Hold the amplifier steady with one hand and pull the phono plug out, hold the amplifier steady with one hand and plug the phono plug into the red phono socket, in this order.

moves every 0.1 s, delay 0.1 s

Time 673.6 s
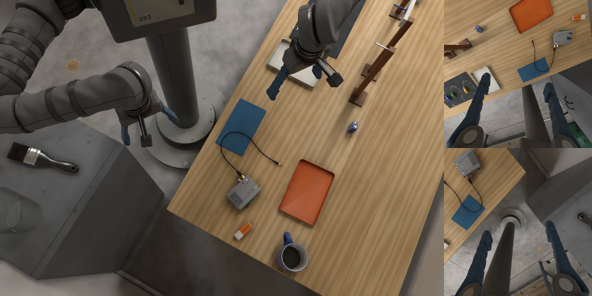C573 R456735331500600500411500455124e374685321 L551721358500600500411500455124e596649428

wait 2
L502500500500499500500
L504499501500498500500
L508499502499497500500
L511499503498495500500e502501512
L515499504498494500500e503501516
L518498505498492501500e503501519
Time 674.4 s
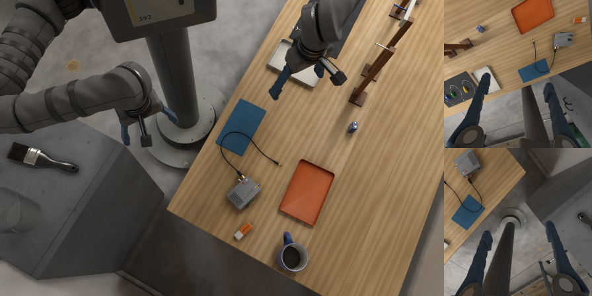C573 R456735331500600500411500455124e374685321 L555720358500600498413499451124e596649431

L521498506498491501500e504503522
L523499508497489501500e504505525
L525499509497488501500e505507528
L526501510496487502500e505510530
L527502511496487503500e505512532
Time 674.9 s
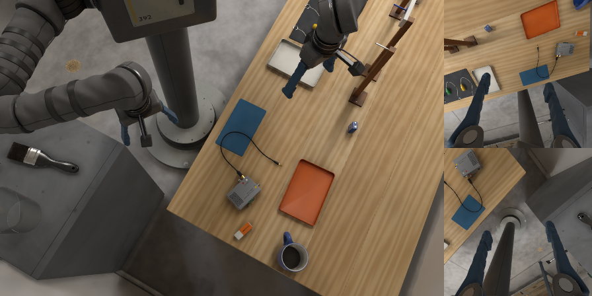C573 R456735331500600500411500455124e374685321 L564720361498600494421495439124e598652441

L527504511496486504500e506516533
L525506512496486505500e506519533
L524508511496486506500e506523532
L521511511496486507500e506526531
L517513509495487508500e506530528
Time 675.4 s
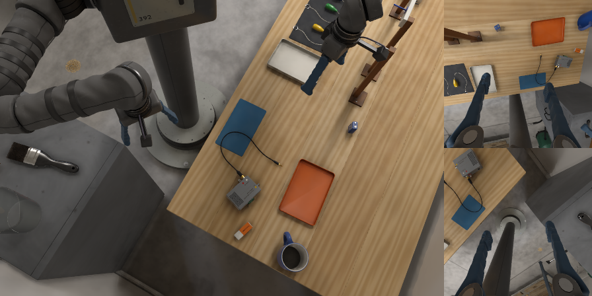C573 R456735331500600500411500455124e374685321 L574722366492599487435485426124e601660454

L513516507495487509500e507534525
L508519505496488510500e507537521
L503521501496489511500e507539516
L497522498496491512500e507541511
L491523494496493512500e507543505
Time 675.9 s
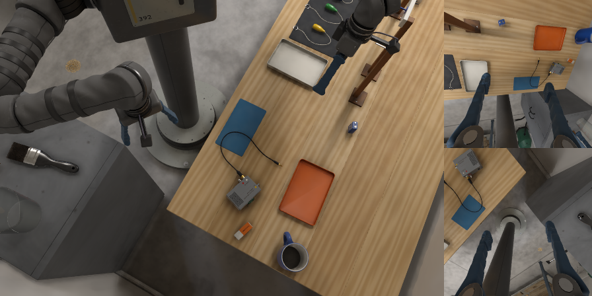C573 R456735331500600500411500455124e374685321 L577729367482596480449473418124e604675463

L485523489497495512500e507544498
L479523485497497512500e507543491
L474522481498499511500
L468520478498501511500e506540479
L463518476498502510500e505535472
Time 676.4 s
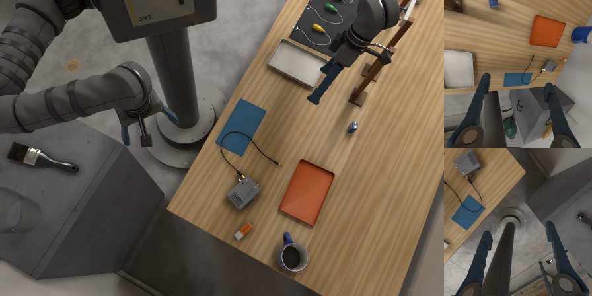C573 R456735331500600500411500455124e374685321 L569739362466591475460462417124e607692459

L459515474498504509500e504529468
L456512473499505507500e504525462
L454510474499507505500e503519458
L454508475500508503500e501513456
L454506477500509502500e500506454
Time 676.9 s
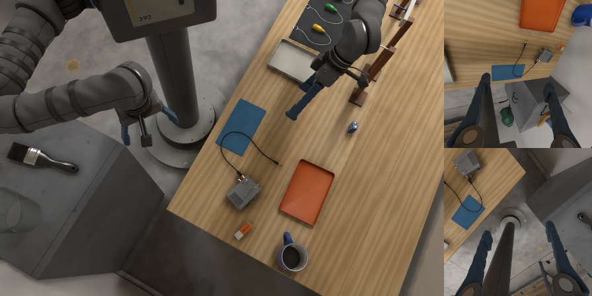C573 R456735331500600500411500455124e374685321 L552744352456587476458457420124e608702445

L455504478500509500500e499500453
L457503480500509498500e497494454
L460502483501509496500e496489454
L464502486501508495500e495484456
L469502488501508493500e494480459
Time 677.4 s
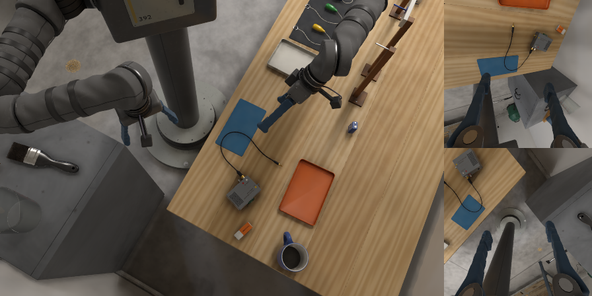C573 R456735331500600500411500455124e374685321 L536745345455588482448459425124e607700426

L474502490500507492500e493476462
L478502491500507491500e492473465
L483502493500506490500e491471468
L487502494501505490500e490470471
L492502494501504489500e490470475
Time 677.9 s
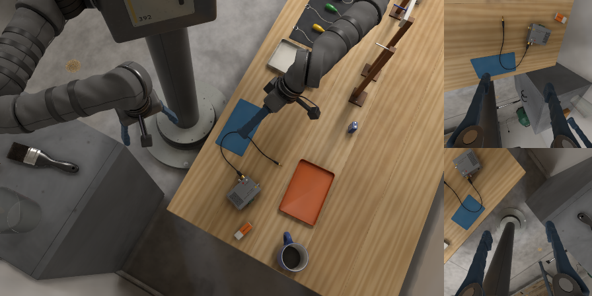C573 R456735331500600500411500455124e374685321 L527746341464593487437466430124e603690412

L496502495500503489500e489470478
L499501496500503490500e490471482
L501501497500502490500e490472485
L503500497500502491500e490475487
L504500497500501492500e491477489
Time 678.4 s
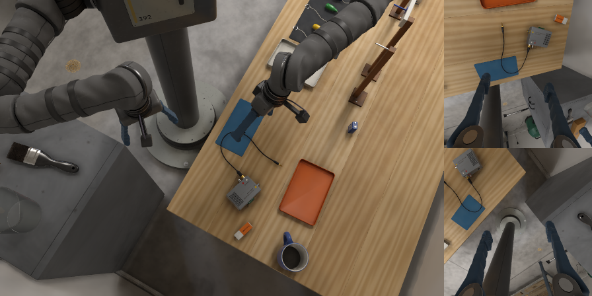C573 R456735331500600500411500455124e374685321 L525747339477597489430476433124e599679405

L504499497500501493500e492480492
L504499498500500494500e493483494
L503500498500500495500e495487495
L503500499499500496500e496491497
hold
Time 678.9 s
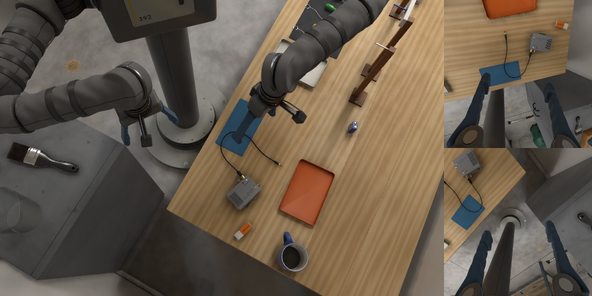C573 R456735331500600500411500455124e374685321 L527747338486598489428482433124e597672402

hold
hold
R505503498501503500482 L500503498500500500487
R511508495502506499465 L499506497500500500474
R521515491505512499500 L498512494500500501500
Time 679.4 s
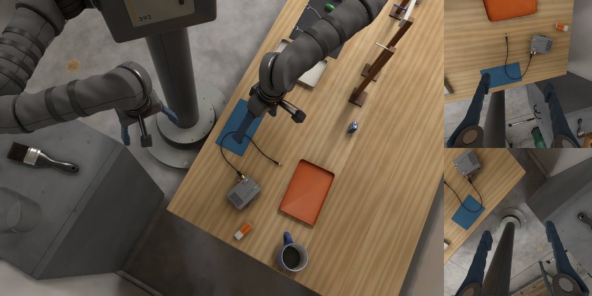C573 R457735330500600501410501457124e375686320 L527747338487598488427482434124e596672402

R530522487507517498460 L497517491499500501461
R536526484509520498460 L496520489498500502500
R540529483509522498460 L496522488498500502461
R540529482509523498469 L495522488498500502500
R541529483509523498467 L496522488498500502487
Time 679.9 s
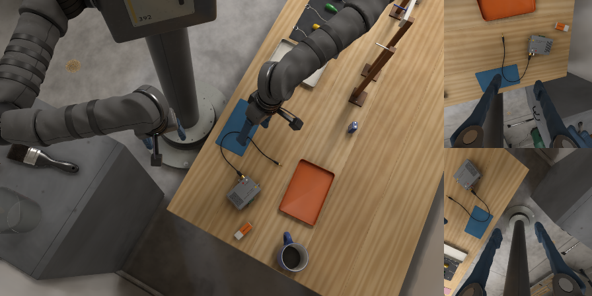C573 R469744325503599511402505479061e386695318 L526754334485598487428480434072e596676398

R540529482508523497500 L496522488498500502500
R541529482508523497481e529534500 L496523488498500502487
R541529482508523497500 L495523488498500502500
R541529482509523497481 L496523488498500502487
R541528482509523497500 L496522488498500502500
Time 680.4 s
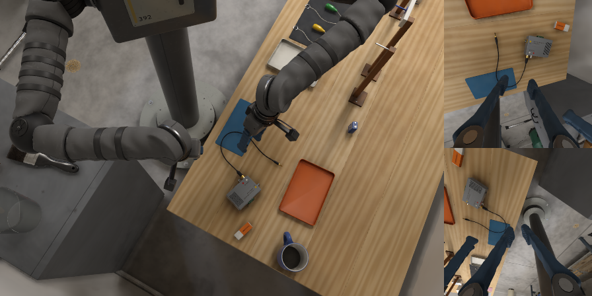C573 R486756317512597522401509515002e398707317 L524764329483597485428477434032e595682395

R541528482508523497500 L495522489498500502500
R541528482508523497500 L495522488
R541529482508523497500 L496523488498500502500
R541529481509523497500 L496523488
R541528481508523497500 L496523488498500502500
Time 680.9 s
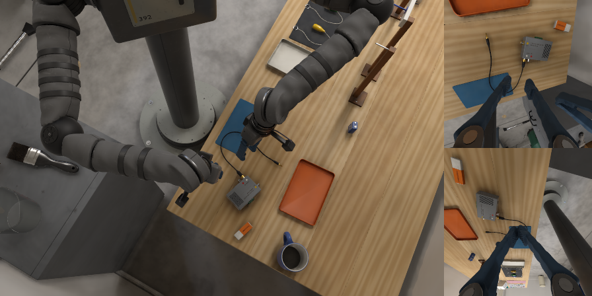C573 R502768310522593529411507545000e410717320 L522773324480596483429474435032e593687391

R541528481508523498500e535524513 L495522489498500502500
R541528481508523498500 L496522488
R542529481508523497500 L496522488498500502500
R541528481508522497500 L496522488498500502500
R534523484506519497500 L496518490
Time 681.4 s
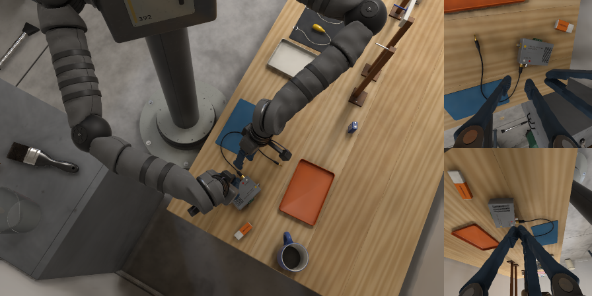C573 R517778303533589532427503568000e425725326 L520781320478596481429471435032e591693388

R525517488505515498500 L497514493498499501500
R515510493
hold
hold
hold
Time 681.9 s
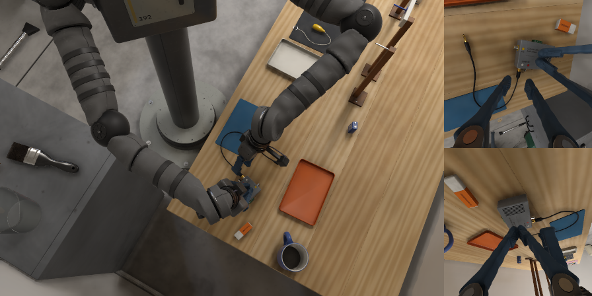C573 R525783299540586531439500579000e432726328 L519785318477595479430469436032e590696387

hold
R500506500 L500505499
R500511500 L499510498500500500489
R500516500 L497516496
R500516500 L496518496
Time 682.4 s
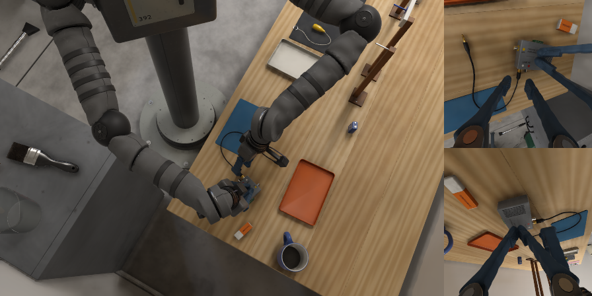C573 R525787299540586531439500579000e432727329 L519788317477595479430469436021e590697386

R500515500 L495518496
R499514501 L496517497
R498514501 L497513497
R498517501 L498510498
R498518501
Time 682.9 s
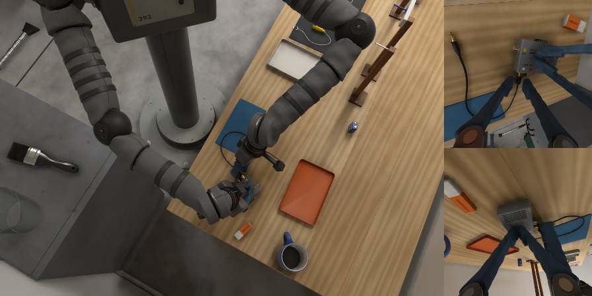C573 R525788299540586531439501579000e432728329 L518793316477595479430469436021e588701384

L500503499
hold
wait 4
L501501498
hold
hold
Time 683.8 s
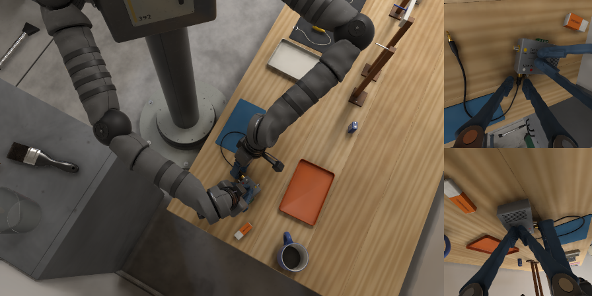C573 R525788299540586530439501579000e432728329 L518794316477595479430469436021e588701384

hold
hold
L500501499500500500495
L500501499500500500479
hold
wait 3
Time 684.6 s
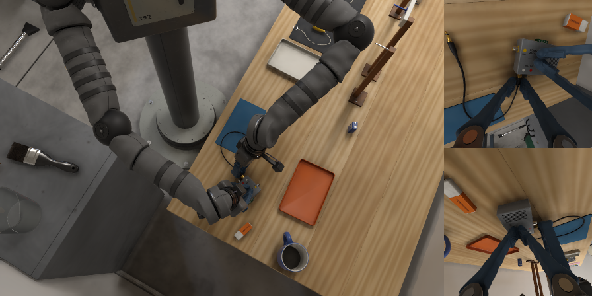C573 R525788299540586530439501579000e432728329 L517794316477595479430469436009e587701384

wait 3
L498501501
L496501503
R497518500 L493501506
R497517500500500501500 L491501509
L489501511
